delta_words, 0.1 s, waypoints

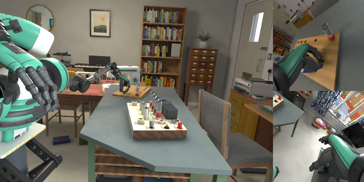R -236 147 441, 1 100 0, 99 -1 -15, 96, tips 15 -12 123, 21 106 124, 4 106 125, -13 107 122, -28 104 102. L -78 393 1583, 1 100 -1, -93 0 -36, 17, tips 15 -30 125, 24 -63 126, 6 -63 126, -10 -40 66, -21 -39 60. Base. Camera 433, 1 24 97, 100 -5 0

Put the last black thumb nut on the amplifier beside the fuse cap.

R right 0 tipaway 0 L down 7 tipaway 0 close 17t500495500i500505500m500505500r500500500l499499499 B501500500
